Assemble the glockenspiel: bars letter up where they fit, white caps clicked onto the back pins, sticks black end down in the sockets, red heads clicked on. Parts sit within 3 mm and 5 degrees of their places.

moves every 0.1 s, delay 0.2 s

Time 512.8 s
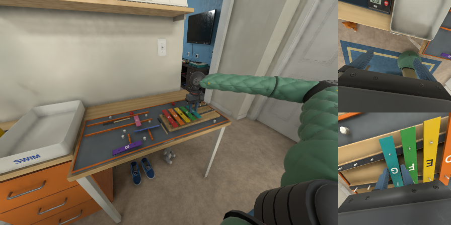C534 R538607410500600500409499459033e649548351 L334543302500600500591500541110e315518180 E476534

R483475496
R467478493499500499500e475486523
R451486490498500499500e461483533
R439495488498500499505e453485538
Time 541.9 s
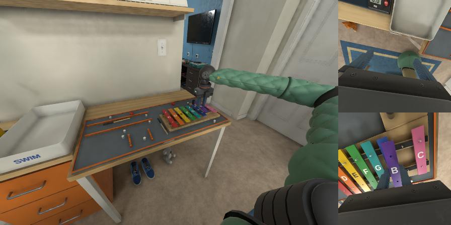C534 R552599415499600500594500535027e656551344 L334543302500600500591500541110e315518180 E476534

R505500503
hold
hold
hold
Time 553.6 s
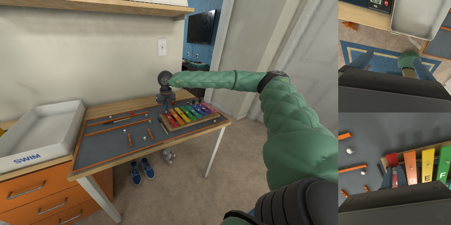C534 R493605404500600501591500541013e616546376 L334543302500600500591500541110e316518180 E476534

R501502500
R501500500
R501498500
hold
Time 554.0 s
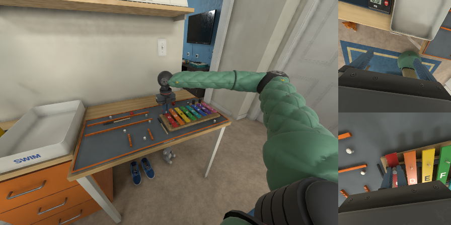C534 R493605404500600500591500541013e616546376 L334543302500600500591500541110e316518180 E476534

R501497500
hold
hold
R501499499
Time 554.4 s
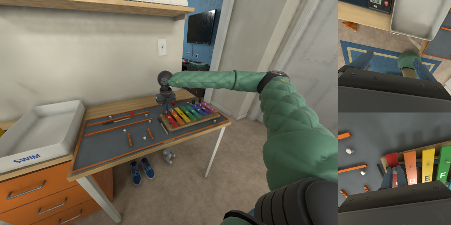C534 R493605404500600500591500541013e616546376 L334543302500600500591500541110e316518180 E476534

hold
hold
hold
R501499499499500500510
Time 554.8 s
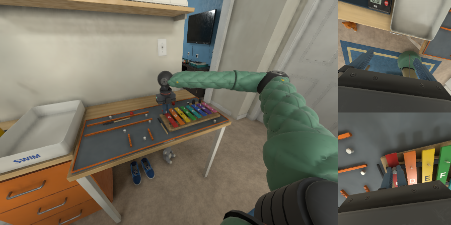C534 R493605404500600501591500541013e616546376 L334543302500600500591500541110e316518180 E476534

R501499499500500500507
hold
hold
R501497500
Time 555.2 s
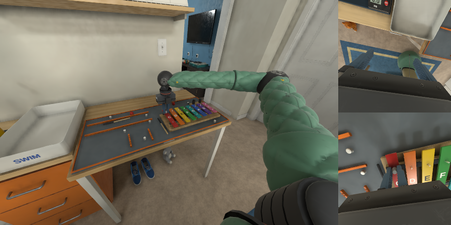C534 R493605404500600501591499541019e616546376 L334543302500600500591500541110e316518180 E476534

R501492500
R501486500
R501480500
R495480497
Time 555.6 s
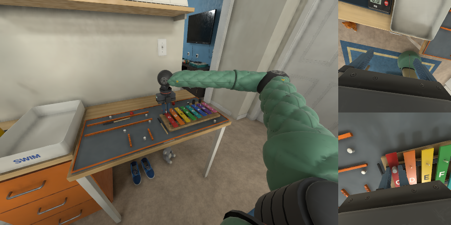C534 R493603404500600501591499541019e616545376 L334543302500600500591500541110e316518180 E476534

R480486489
R464498481e466495516
R451510475e455497520
R451517475500500500506
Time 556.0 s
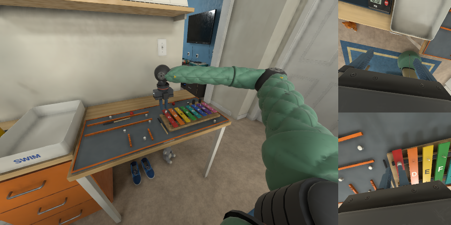C534 R487597401500600501591500541019e613543377 L334543302500600500591500541110e315518180 E476534

R463520480
R477517487
R490509493
hold
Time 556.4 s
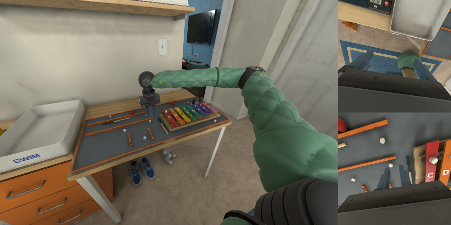C534 R469604392501600501591499541025e597542384 L334543302500600500591500541110e316518180 E476534

hold
hold
hold
hold
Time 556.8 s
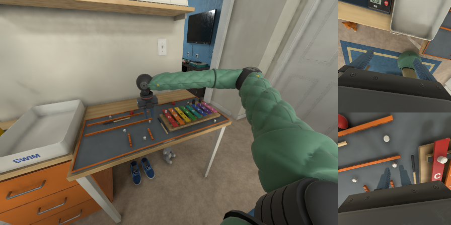C534 R467605391500600501591499541025e593544385 L334542302500600500591500541110e316518180 E476534

hold
R502507500
R502515499
R501517499
R501513499
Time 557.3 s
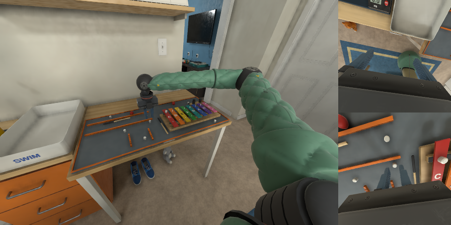C534 R468606391500600501591500541025e594544385 L334542302500600500591500541110e316518180 E476534

R501510499
R501507500
R501503500
hold
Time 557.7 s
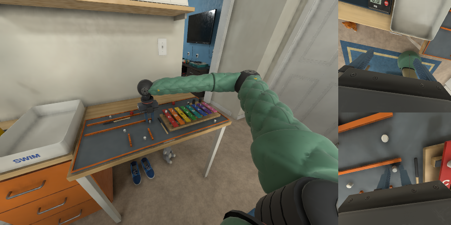C534 R468613391500600500591500541025e593548386 L334542302500600500591500541110e316518180 E476534

hold
R501499499500500501474
hold
hold
hold
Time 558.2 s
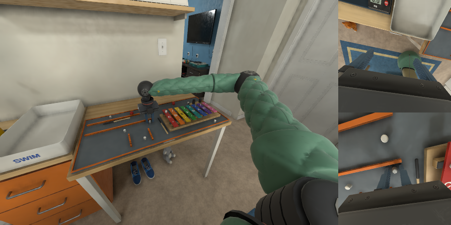C534 R468614391500600501591500541025e594548386 L334542302500600500591500541110e316518180 E476534

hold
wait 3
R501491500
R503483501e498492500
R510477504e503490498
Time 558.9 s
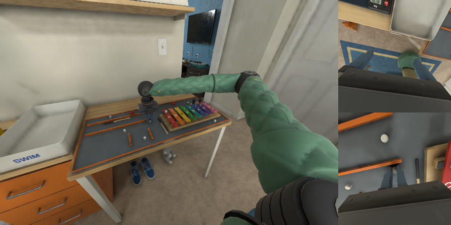C534 R468614391500600500591500541013e594548386 L334542302500600500591500541110e316518180 E476534

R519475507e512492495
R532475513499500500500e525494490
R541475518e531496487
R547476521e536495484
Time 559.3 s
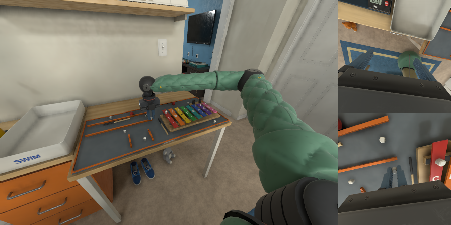C534 R471607393500600501591500541014e598545384 L334543302500600500591500541110e316518180 E476534

R549478521
R547486521
R543494519
R533506514
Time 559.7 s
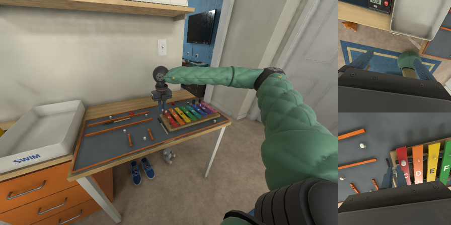C534 R489597401499600500591501541013e614542377 L334543302500600500591500541110e316518180 E476534

R519515508
R508512503
hold
R501499499
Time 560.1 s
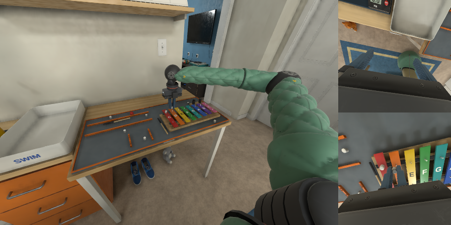C534 R502599408500600499591501541013e624546371 L334543302500600500591500541110e315518180 E476534

hold
hold
R501501499
R500503499
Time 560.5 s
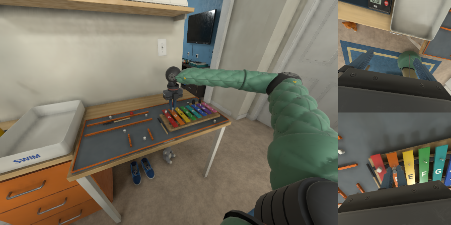C534 R503600408500600500591500541013e624546371 L334543302500600500591500541110e316518180 E476534

R500503499
R501503499
R501504499
R501505500
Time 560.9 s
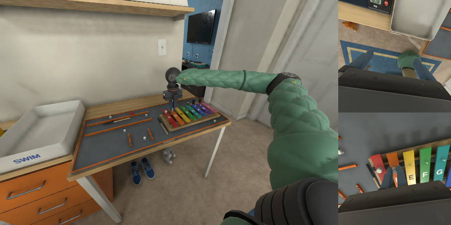C534 R503601408500600500591500541013e624547371 L334543302500600500591500541110e315518180 E476534

R501505500
R501505500e497499502
R501505499
R501505499
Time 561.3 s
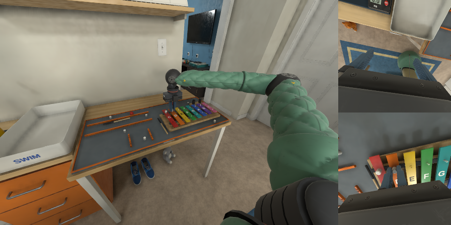C534 R503604408500600500591500541013e624548371 L334543302500600500591500541110e316518180 E476534

hold
hold
R501503499
R501500499
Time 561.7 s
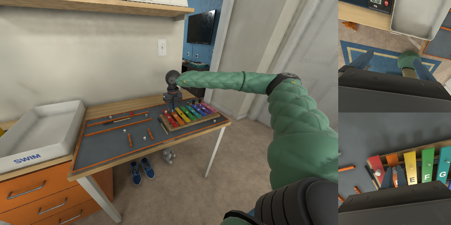C534 R503605408500600500591500541013e624547372 L334543302500600500591500541110e315518180 E476534

R501498499
hold
hold
hold
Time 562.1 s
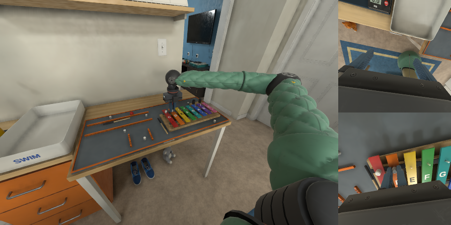C534 R503604408500600500591500541013e624547371 L334543302500600500591500541110e316518180 E476534

hold
R501498499500500500510
R501498499500500500507
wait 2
R501498500
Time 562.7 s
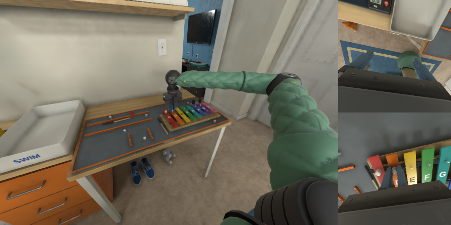C534 R503604408500600500591500541022e624547371 L334543302500600500591500541110e316518180 E476534

R501494500
R501489500
R501483499
R499479498
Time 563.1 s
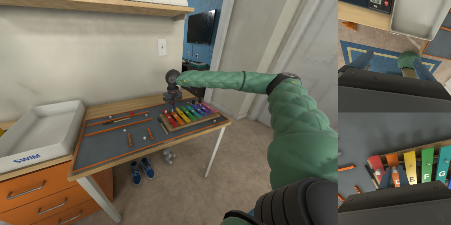C534 R503603408500600500591500541020e624546371 L334543302500600500591500541110e315518180 E476534

R487480492
R473486484
R458495476e465492519
R449501472500500500506e454494523
